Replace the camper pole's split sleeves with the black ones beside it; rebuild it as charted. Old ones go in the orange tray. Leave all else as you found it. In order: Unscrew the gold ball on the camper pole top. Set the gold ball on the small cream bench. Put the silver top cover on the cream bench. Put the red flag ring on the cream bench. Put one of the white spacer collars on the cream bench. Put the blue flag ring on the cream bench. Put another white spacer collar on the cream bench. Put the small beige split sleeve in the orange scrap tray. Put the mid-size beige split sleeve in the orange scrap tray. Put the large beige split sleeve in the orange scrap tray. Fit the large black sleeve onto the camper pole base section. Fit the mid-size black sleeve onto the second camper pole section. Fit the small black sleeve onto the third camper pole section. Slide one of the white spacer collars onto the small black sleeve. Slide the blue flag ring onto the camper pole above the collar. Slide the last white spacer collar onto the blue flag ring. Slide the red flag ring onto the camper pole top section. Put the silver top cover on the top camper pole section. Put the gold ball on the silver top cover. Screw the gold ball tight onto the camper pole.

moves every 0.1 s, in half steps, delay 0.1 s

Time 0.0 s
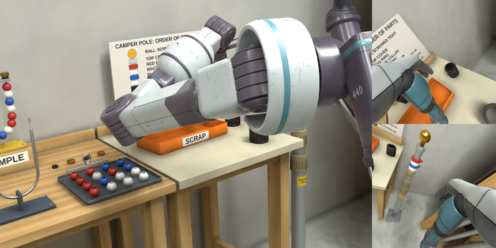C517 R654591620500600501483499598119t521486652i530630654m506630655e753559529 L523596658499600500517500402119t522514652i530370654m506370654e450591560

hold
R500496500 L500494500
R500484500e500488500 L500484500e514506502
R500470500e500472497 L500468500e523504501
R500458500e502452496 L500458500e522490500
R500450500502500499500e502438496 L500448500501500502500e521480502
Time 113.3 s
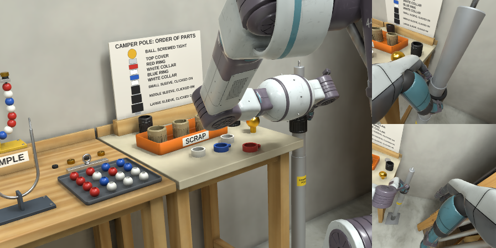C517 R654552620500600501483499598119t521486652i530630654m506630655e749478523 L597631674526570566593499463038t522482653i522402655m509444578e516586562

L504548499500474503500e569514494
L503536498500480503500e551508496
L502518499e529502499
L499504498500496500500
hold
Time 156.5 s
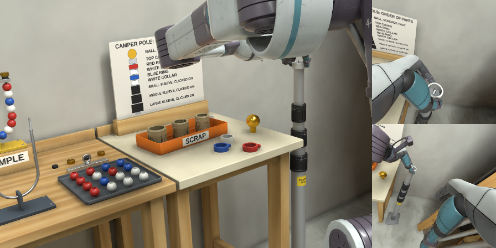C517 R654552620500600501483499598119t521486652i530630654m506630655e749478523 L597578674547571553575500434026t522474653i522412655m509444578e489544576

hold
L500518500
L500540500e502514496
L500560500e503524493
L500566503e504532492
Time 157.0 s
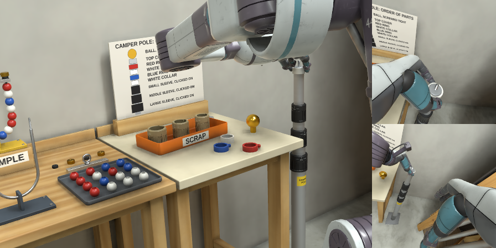C517 R654552620500600501483499598119t521486652i530630654m506630655e749478523 L597584673547571553575500434026t522474653i522412655m509444578e489546576

L500578500e506538488
L500578500e508538487
L500572500e508534487
L500572497e508534490
L500550500e507526493
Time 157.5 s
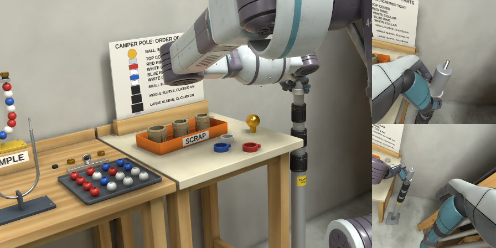C517 R654552620500600501483499598119t521486652i530630654m506630655e749478523 L597605674547571553575500434026t522474653i522412655m509444578e491556573

L500534500e505516494
L500522500
L499522498
L499514498
hold
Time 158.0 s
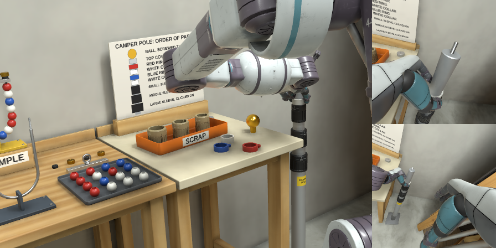C517 R654552620500600501483499598119t521486652i530630654m506630655e749478523 L597612674547571553575500434026t522474653i522412655m509444578e493560571

hold
L500502500t501488498i502512498
L498500501t500496499i500504499
Lt500501500i500499500
hold
L500500500i500499500
Lt500501500
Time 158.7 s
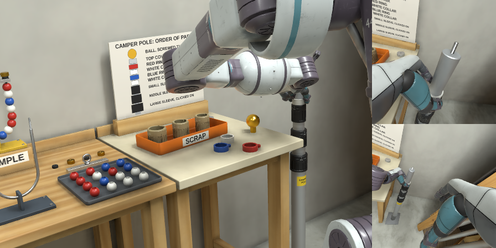C517 R654552620500600501483499598119t521486652i530630654m506630655e749478523 L597613674547571553575500434028t523476653i522411655m509444578e492561571

Lt500503500i500497500
L499498498t499507500i499492500m500501504
L486492483t499509500i499489500m500502509
L470484467t499506500i499492500m500502509e459492487
L458480456t500502500m499501509e445488480
L450480449i500500499e438488475
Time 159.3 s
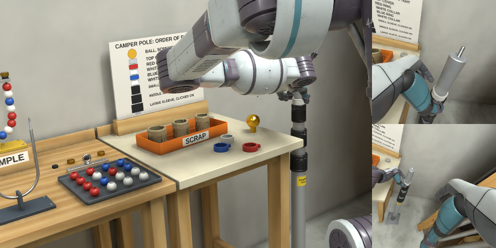C517 R654552620500600501483499598119t521486652i530630654m506630655e749479523 L592610669547571553575500434041t522485653i521400655m509446587e488560570

L443486447t500501500i500499500m500499504e431490468
L435494448500502500500e425492459
L417504443498504501500e410492444
L399510436497506500500m500500501e396488428
L390514433499506498500e391484417
